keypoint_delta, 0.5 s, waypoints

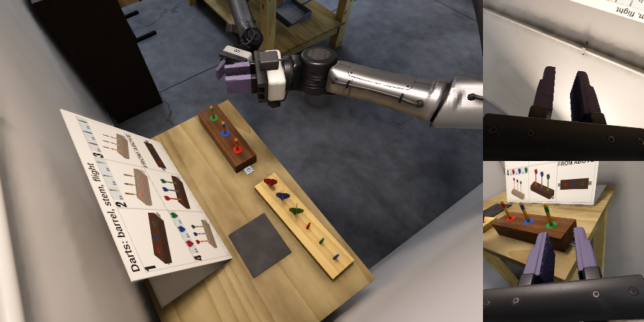R -95 613 684, -49 0 -87, -87 0 49, 26. L -47 400 432, -100 0 -6, 6 0 -100, 22. Camera 702, -6 86 51, 100 6 0

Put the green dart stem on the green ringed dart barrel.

R493517388476500511482500519 L502538381510587583545600577
